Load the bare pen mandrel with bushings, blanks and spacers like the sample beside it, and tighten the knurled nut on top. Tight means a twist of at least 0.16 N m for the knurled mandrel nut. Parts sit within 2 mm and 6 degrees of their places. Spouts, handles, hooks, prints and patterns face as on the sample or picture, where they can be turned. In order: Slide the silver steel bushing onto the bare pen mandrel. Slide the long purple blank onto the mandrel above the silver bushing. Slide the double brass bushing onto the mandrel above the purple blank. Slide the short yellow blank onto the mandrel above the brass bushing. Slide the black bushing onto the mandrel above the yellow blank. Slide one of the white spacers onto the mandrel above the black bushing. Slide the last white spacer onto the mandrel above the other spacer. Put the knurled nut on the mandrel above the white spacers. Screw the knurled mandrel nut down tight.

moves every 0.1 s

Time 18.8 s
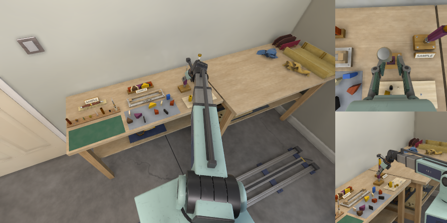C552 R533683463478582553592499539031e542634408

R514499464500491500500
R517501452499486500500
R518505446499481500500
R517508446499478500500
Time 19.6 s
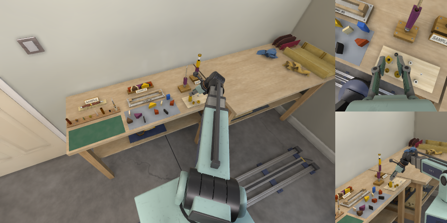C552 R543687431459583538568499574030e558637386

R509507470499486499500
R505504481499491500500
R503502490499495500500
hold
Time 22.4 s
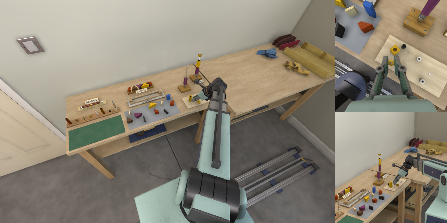C552 R544692427455583533559500581015e562641384

R490440528500495500500
R489437533500495500500
R488436535500494501500
R488436536500494501500
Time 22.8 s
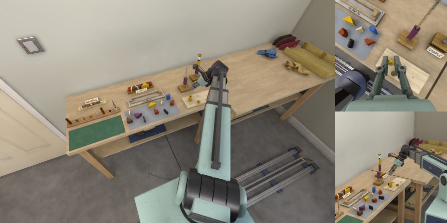C552 R541672436454584530554500584015e560625395

R488436536500494501500
R487438538500495500500
R486442541500495500500
R484454546501495500500
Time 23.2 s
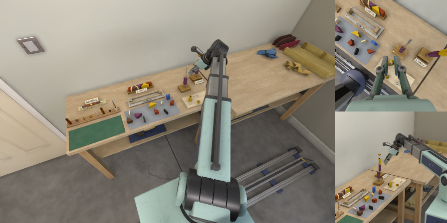C552 R537652449452584527549500587015e558607409

R484469549501495501500
R485484543500496501500
R489494532
R494498518
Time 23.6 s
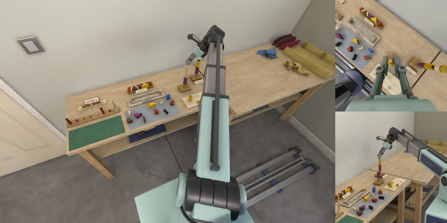C552 R532644463450583524545500590015e556600425

R497500508
hold
hold
hold
R501503500501500500500
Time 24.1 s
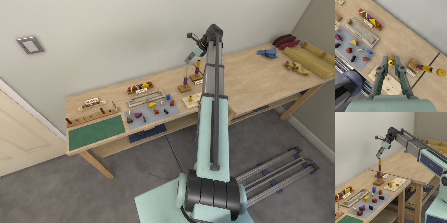C552 R531644465450583524544500590015e555600427

R501505500
R501508500
R500509500
R500510500
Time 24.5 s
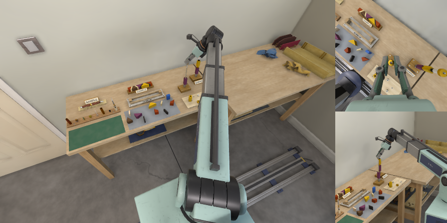C552 R532646465450583525544500590015e556602426

R500513500
R500522500
R500533500
R500544500
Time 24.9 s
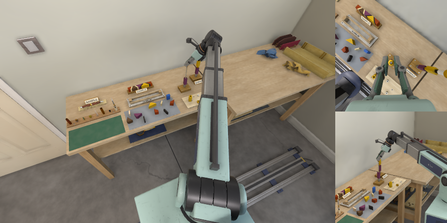C552 R532653465450583525544500590015e556608426

R500551500
R500551500
R500546500
R500535500
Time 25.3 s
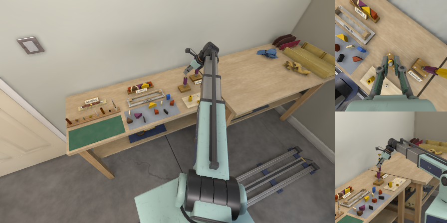C552 R532669465450583525544500590015e556622426

R500525500
R500517500
R500512500
R500508500
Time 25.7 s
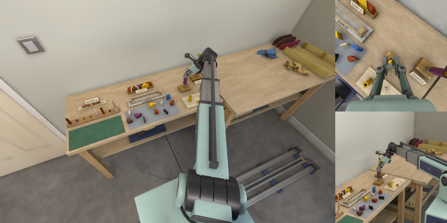C552 R532676465450583525544500590015e556628426

hold
hold
hold
R500501500500500500519
hold
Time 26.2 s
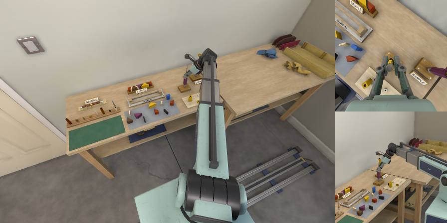C552 R532677465450583525544499590015e556629426

hold
hold
hold
hold
R503500499500499500500
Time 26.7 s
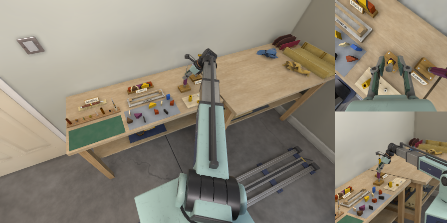C552 R532677465450583525544499590034e556629426

R508499496500498500500
R515500490500495500500
R524501480500492500500
R525506469499487500500
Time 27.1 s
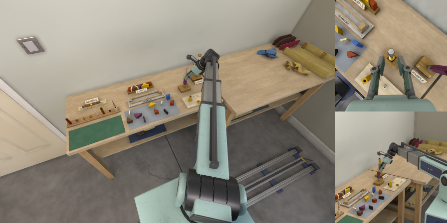C552 R536677462449583523540499592034e559629425

R519512460499483500500
R509517454499479500500
R502520451500478500500
R500520452500478500500
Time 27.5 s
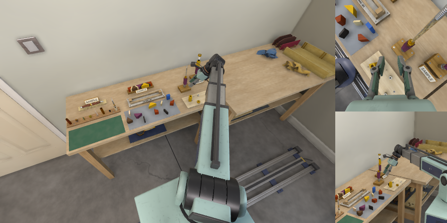C552 R540682448445583511520500598034e565633418

R499519455500480500500
R499516463500483500500
R500512472499488500500
R500507483499492500500
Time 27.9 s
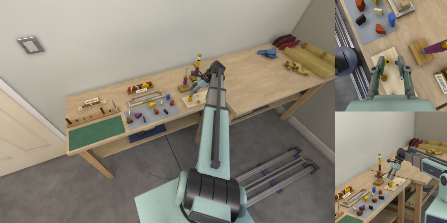C552 R540687435444583501500499600034e565638411

R500504491
hold
hold
hold
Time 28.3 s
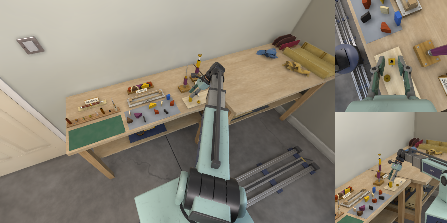C552 R540688433444583498496500600034e565638410

R500504501
R500509501
R500516501
R500520501
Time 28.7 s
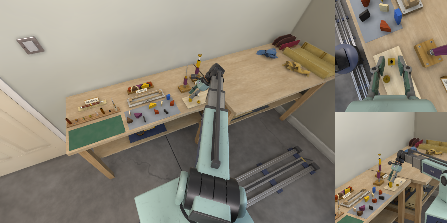C552 R540691433444583498496500600034e565641410

R500519501
R500515500
R500509500
hold
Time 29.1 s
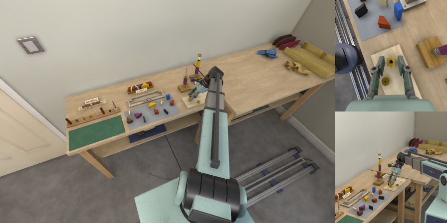C552 R540696433444583498496500600034e565645411

hold
R500500500500500501477
hold
hold
